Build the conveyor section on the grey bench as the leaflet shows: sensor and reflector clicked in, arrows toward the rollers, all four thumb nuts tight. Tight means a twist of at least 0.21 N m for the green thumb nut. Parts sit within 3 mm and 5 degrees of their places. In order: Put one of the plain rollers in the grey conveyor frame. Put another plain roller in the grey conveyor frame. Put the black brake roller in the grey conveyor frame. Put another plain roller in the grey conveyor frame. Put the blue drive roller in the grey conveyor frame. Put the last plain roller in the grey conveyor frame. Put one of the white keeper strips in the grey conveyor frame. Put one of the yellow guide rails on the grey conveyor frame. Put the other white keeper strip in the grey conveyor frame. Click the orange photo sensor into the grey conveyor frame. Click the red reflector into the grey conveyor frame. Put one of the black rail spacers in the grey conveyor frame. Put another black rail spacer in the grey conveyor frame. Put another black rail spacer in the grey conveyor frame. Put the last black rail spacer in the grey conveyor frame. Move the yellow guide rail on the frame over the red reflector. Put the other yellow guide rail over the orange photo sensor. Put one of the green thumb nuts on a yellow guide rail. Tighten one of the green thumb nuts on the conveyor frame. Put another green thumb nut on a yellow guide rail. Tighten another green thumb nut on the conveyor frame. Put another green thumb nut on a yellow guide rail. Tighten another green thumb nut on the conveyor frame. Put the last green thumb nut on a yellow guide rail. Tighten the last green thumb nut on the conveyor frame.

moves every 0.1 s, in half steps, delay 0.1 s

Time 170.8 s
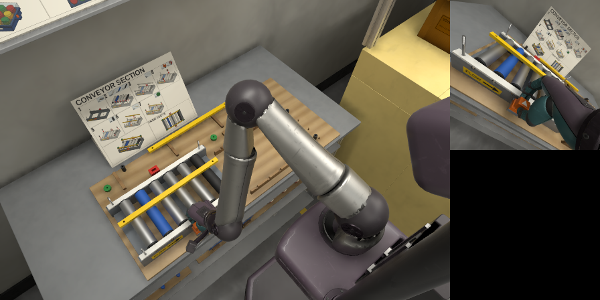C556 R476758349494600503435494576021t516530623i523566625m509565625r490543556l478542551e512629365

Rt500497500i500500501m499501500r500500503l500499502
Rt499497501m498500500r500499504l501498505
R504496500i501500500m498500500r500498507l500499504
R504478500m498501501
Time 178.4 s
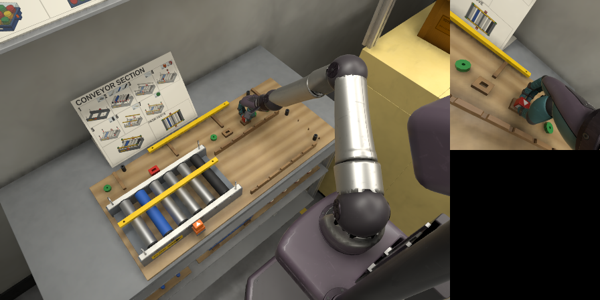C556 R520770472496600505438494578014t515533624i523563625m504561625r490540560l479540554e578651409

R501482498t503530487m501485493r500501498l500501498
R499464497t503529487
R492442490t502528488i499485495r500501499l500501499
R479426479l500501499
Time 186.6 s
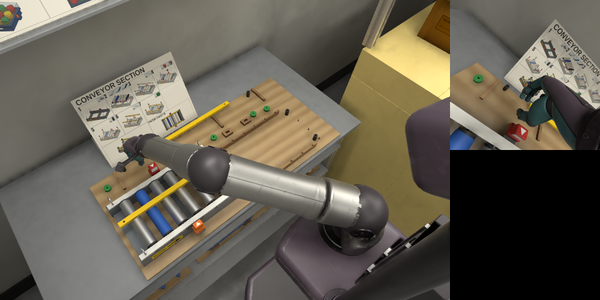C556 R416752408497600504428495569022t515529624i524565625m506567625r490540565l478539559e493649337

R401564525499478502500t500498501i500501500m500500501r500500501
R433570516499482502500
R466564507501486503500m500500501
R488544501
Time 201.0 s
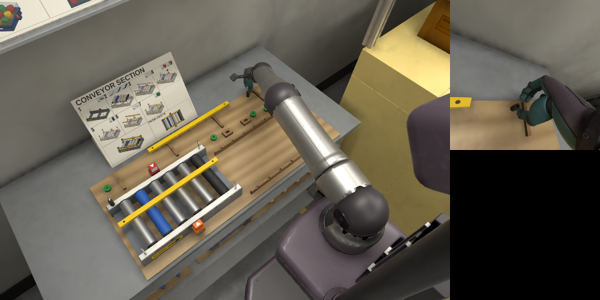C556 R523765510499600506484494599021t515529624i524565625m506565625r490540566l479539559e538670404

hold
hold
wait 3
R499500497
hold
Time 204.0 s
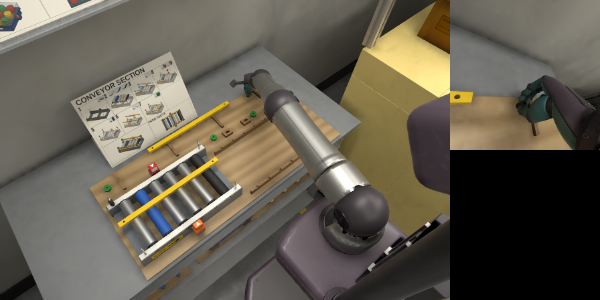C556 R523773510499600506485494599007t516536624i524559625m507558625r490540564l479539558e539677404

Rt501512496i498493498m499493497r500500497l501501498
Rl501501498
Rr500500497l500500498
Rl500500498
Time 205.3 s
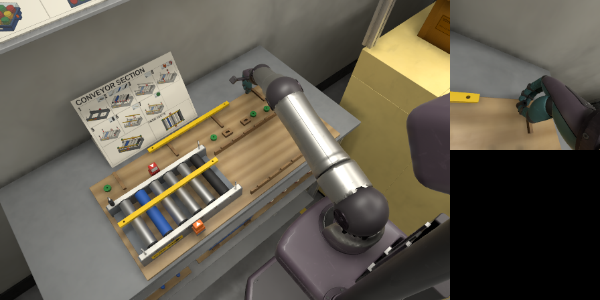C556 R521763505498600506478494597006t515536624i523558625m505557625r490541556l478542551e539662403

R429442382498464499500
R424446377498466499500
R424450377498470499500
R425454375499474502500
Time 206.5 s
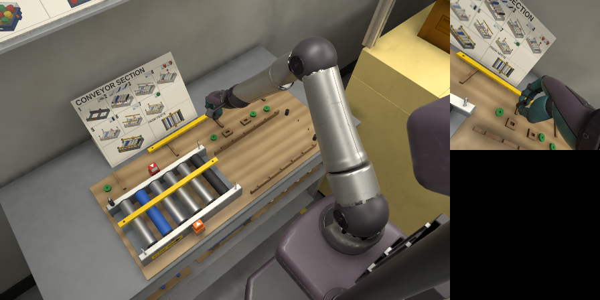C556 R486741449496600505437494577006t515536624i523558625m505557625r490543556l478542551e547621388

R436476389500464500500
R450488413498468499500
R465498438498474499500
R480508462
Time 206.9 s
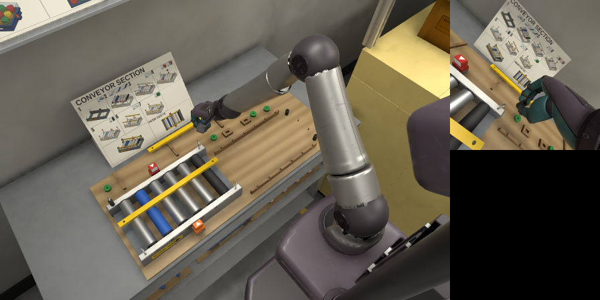C556 R476737431496600505424494565006t515536624i523558625m505557625r490543556l478542551e546617384

R491512481499492502500
hold
hold
R503500499
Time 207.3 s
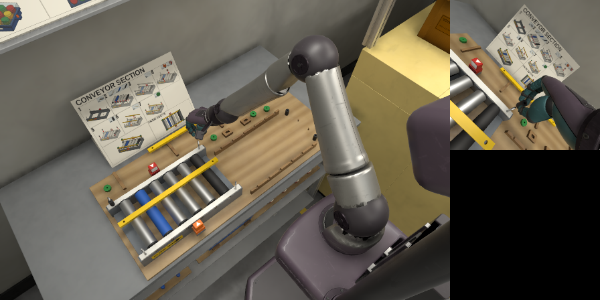C556 R473738426496600504420494559006t515536624i523558625m505557625r490543556l478542551e546618385

hold
hold
Rt499512496m501494498
hold
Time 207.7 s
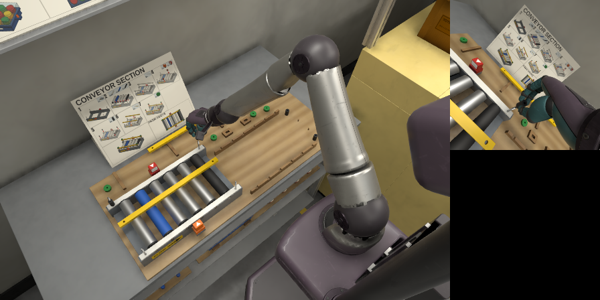C556 R473739426495600504420494559006t515536624i523558625m505557625r490543556l478542551e547618386

R504500502
hold
hold
hold
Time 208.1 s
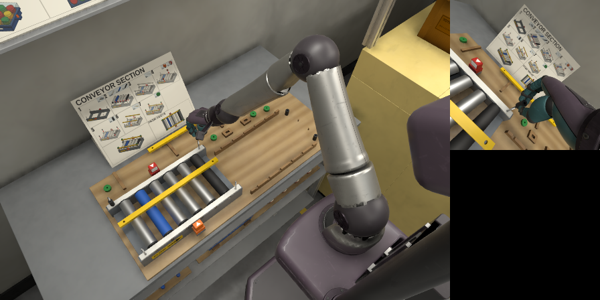C556 R473739427495600504420494559007t514536624i523558625m507558626r490543556l478542551e547618386

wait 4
R501506498505500498500e497508503
R501516498508500497500
R502522496508500497500
R502520496t501512496i499494498m499493497
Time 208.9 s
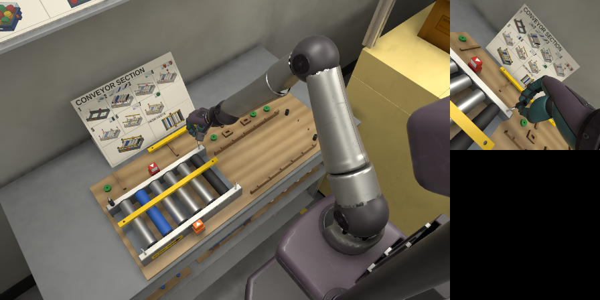C556 R473740427496600505420493559007t514536624i523558625m507558626r490543556l478542551e547619386

R502518496
R501514498
R503510499
hold
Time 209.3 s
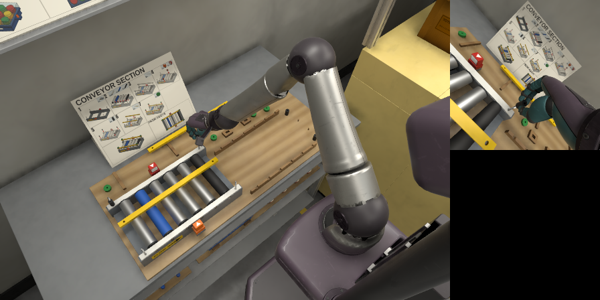C556 R473743426497600508419493559007t514536624i524558625m506558626r490543556l478542551e546622388

hold
hold
R503512499
R503526499
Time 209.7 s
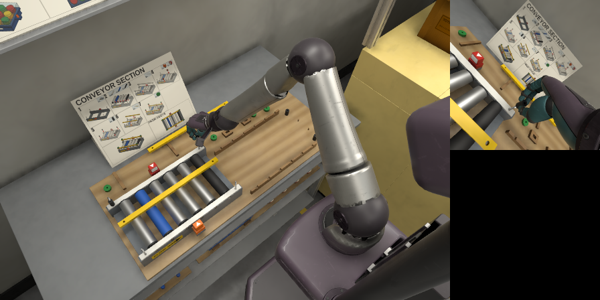C556 R473744426497600508419493559007t514536624i524558625m506558626r490543556l478542551e546622389

R502540501
R502544501
R503544499
R501542498
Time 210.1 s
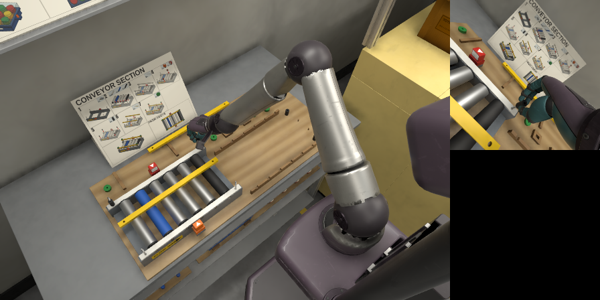C556 R473749427497600508420493559007t514536624i524558625m506558626r490543556l478542551e546627392

R501534498t502512496
R501526498t502509497i499495498m500494497
R503516499t500503499i500498499m500498499
Rt499499500i500501500m500501500
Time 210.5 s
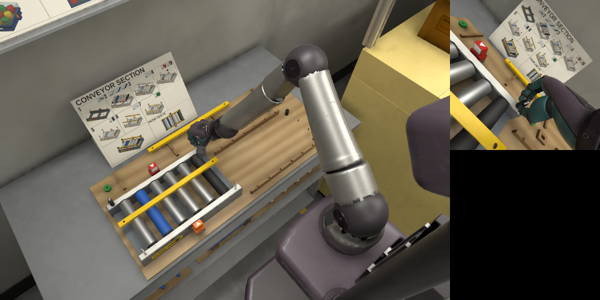C556 R473755427497600508420493559007t515536624i524558625m506557625r490543556l478542551e546632395

Rt499497500i500503500m500504500
Rt499496500i500505500m500506500
Rt500494500i500507500m500507500r500498504l500498504
Rt500496500i500504500l500499503
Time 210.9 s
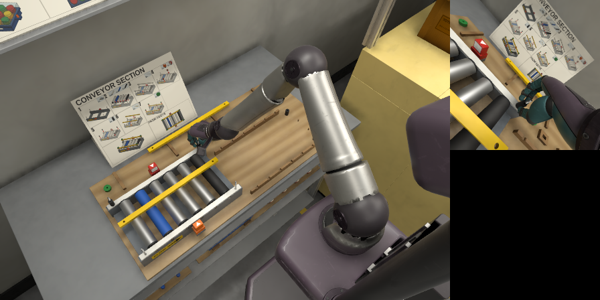C556 R473756427497600508420493559013t515533624i524561625m506561625r490543556l478542551e546633396

Rm500502500r500498507l501498506
Rr500500504
Ri500500501m500499500r500500504l500500503
Rl500500502
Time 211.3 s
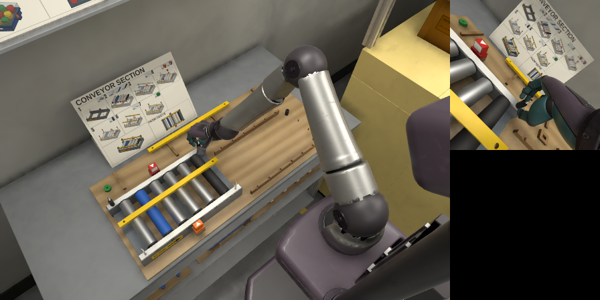C556 R473756427497600508420493559021t514529624i524565625m506566625r490541562l479540556e546633396

Rr500500502l500500502
Rl501499502
Rr500499501
Rr500499501
R503494499
R503476499
R503454499
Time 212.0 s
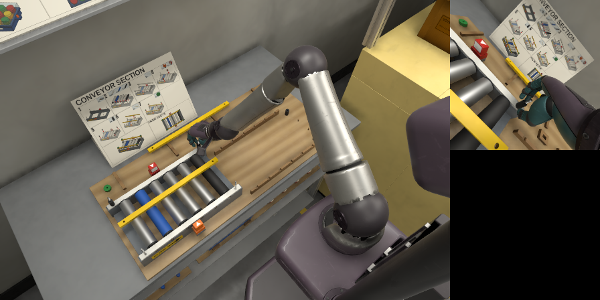C556 R473756427497600508420493559021t514529624i524565626m506565625r490540566l479539559e546633396

R501428498
R502412501
R509414504500502500500
R523430513500504500500
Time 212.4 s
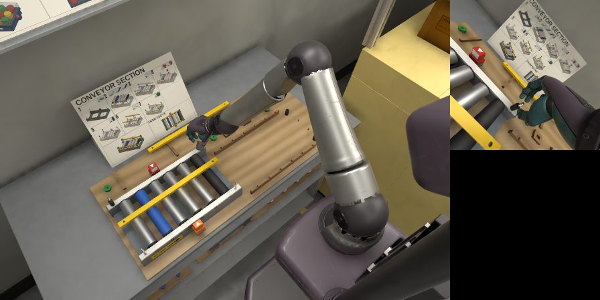C556 R473747427497600508420493559021t514529624i524565626m506565625r490540566l479539560e546625391

R548454529498508499500
R578474547498510499500
R602494560497510501500
R618506569497510501500
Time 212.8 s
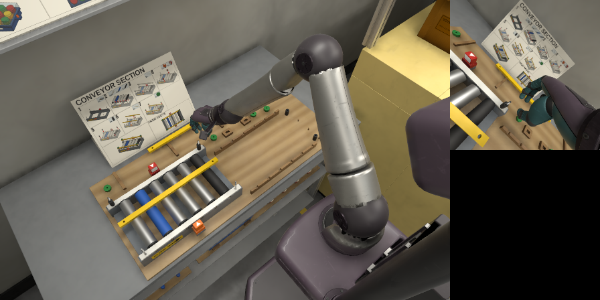C556 R479738430497600507422493562021t514529624i524565626m506565625r490540566l479539560e550617386

R623518572499510502500
R624524574499510502500
R625528573499508502500
R624532574497508501500
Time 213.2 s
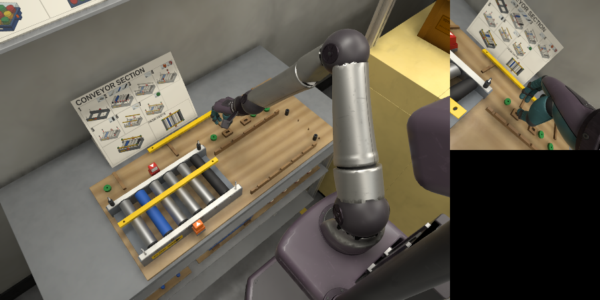C556 R497740442497600507425493566021t514529624i524565626m506565625r490540566l479539560e566620393

R624532575500508500500
R624534575500508500500
R623536572500508500500
R623536572499506502500
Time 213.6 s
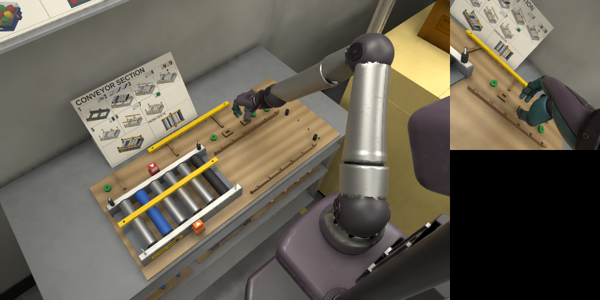C556 R517746454497600506428494569021t514529624i524565626m506565625r490540566l479539560e583627398

R623538572499506502500
R623538572499506502500
R621540571500508500500
R621540571500508500500e561560506
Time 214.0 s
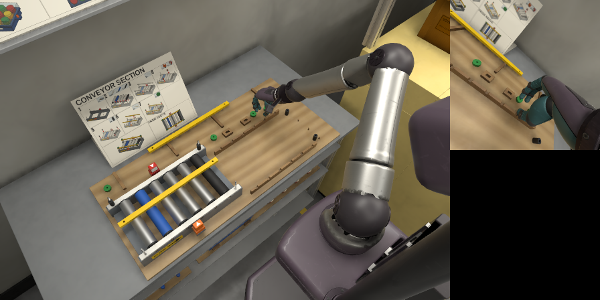C556 R536752466496600505431494572021t514529624i524565626m506565625r490540566l479539560e598637400

R618542569500510500500e552562506
R612542567499510502500
R596542555499510502500
R576540541499510502500
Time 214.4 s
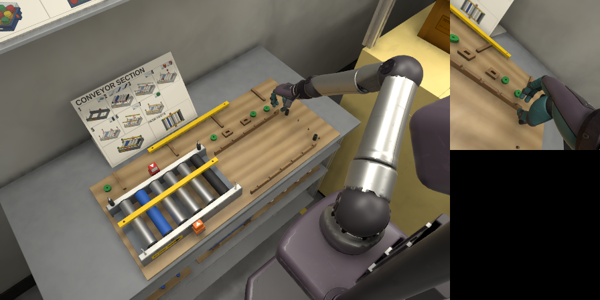C556 R555759477497600505434494575021t514529624i524565626m506565625r490540566l479539560e608646401

R546534523
R525530512
hold
R503510499
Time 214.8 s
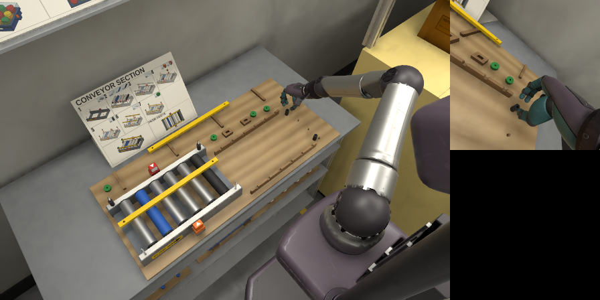C556 R565765483496600505437494578021t514529624i524565626m506565625r490540566l479539560e612654402

hold
hold
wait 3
R497498497
R495498496
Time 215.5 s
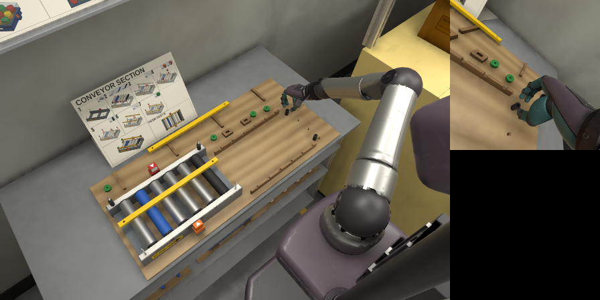C556 R565766483496600505438494578021t514529624i524565626m506565625r490540566l479539560e612656402

hold
hold
hold
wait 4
R502512496
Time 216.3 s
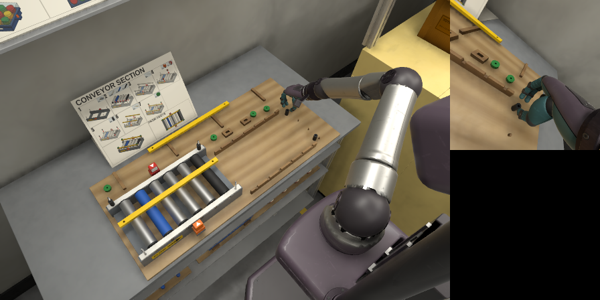C556 R565766483496600505437494578021t514529624i524565626m506565625r490540566l479539560e612656402

R502524496
R502534496
R499534497
R499524497
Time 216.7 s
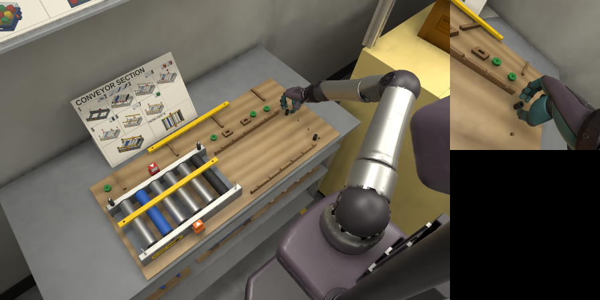C556 R565770483496600505437494578021t514529624i524565626m506565625r490540566l479539560e612658403

hold
hold
Rt501504501i500494500m500495500
hold
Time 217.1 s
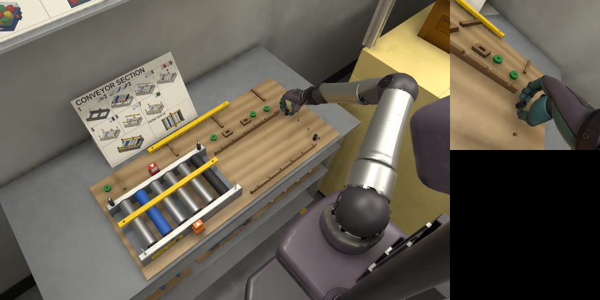C556 R565773483496600505437494578021t514529624i524565626m506565625r490540566l479539560e612661403

Rt500505500i500493500m500495500
Rt500506500i500495500m500495500
Rt500505499i499497499m500498499
Rt501509497i499495498m500497498r500500498l500501498
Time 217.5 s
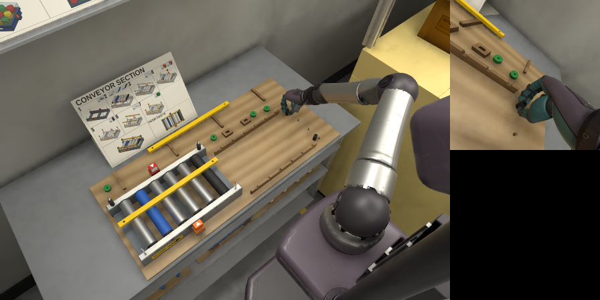C556 R565773483496600505438494578010t515533625i524558626m506559626r490540566l479539560e612661403

Rt501511496m500496498r500500497l501500497
Rt501511496i499493498m500495498
Rm500494498r500500497l501500497
Rr500500497
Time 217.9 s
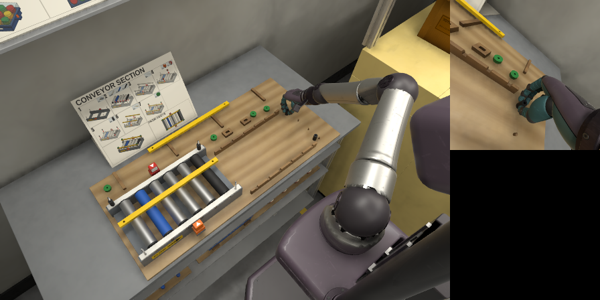C556 R565773483496600505437494578007t515536624i524557626m507558625r491540563l480539557e612661403

Rt501511497l500500498
Rm499495498r499500497l500500498
Rl500500498
R499494497t501512496r500501497l500501498
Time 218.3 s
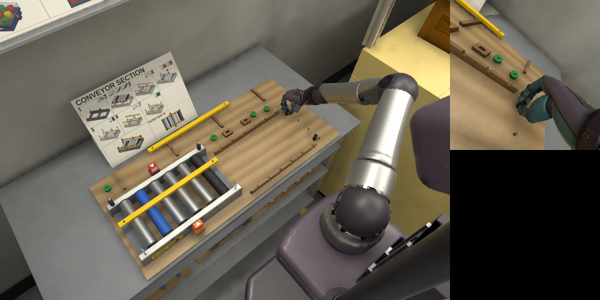C556 R565773483496600505438494578007t515536624i524557626m506558625r490540559l479539554e612661403

R499478497i498493497r500501498l500501498
R498458495500498500500m500494497
R492436483500490500500t500512496r500501499l500501499
R483420466500480500500
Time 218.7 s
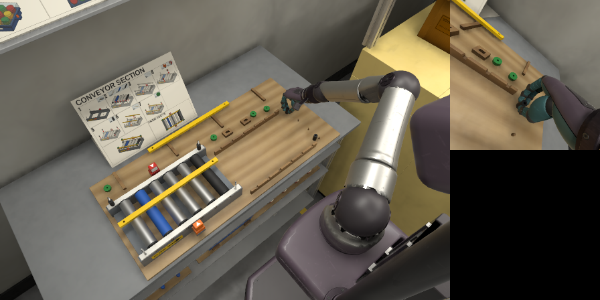C556 R565769483496600505437494577006t516536624i524557625m506557625r490541557l479540552e612659403

R467418443500470500500t500513496r500501499l500501499
R456424423500462500500r499501499
R445434404500460500500r499502499
R439440393500460500500
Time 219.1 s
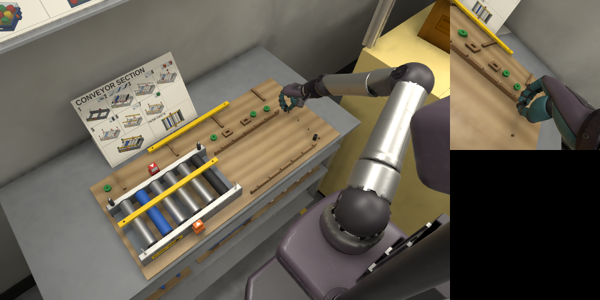C556 R559757474495600504425494566006t515536624i524556625m506557625r490542556l478542551e615649399

R434448384498460499500
R432454379498464499500
R431460376498466499500
R431464376500468500500
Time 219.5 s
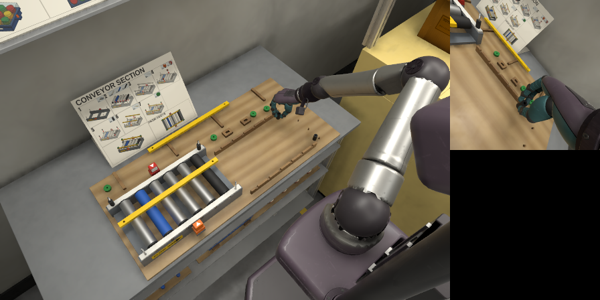C556 R549749456495600503413494549006t515536624i524556625m506557625r490543556l478542551e617639394

R431468376500470500500
R430470375499472502500
R430474375499476502500
R430474375499476502500
